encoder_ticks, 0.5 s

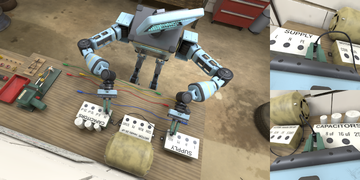R joints 123 37 -83 97 -143 51 60, 725 -118 984, 87 28 -40, 30 -95 -1, 12. L joints 135 53 -99 102 -145 52 73, 720 286 985, 92 -1 -39, -1 -100 0, 12. Torso joints 300. Base. Camera 956 83 1777, -46 -9 -88, -32 95 7
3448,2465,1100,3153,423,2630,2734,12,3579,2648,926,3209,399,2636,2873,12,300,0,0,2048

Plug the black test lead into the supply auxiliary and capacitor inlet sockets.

3448,2465,1100,3152,424,2630,2733,28,3581,2647,924,3208,405,2638,2867,29,300,0,0,2048
